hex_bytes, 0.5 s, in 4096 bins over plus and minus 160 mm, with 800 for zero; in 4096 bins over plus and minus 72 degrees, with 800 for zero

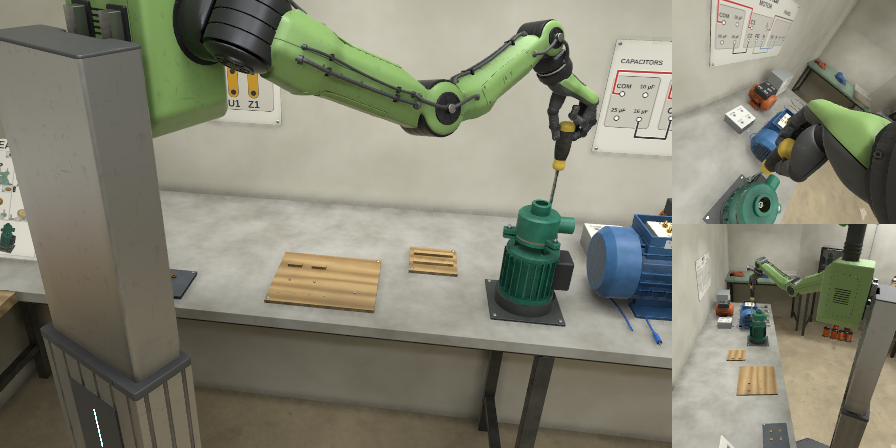R 480 383 1169, -1 100 9, 99 0 11, 21, tips 9 27 124, 24 62 125, 6 65 125, -10 43 55. Base. Camera 767, 1 46 89, 100 -2 0

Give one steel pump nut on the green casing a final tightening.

8037FA8018068057FDEC473F6498E681A8E786D80B8C8856800800800800800800
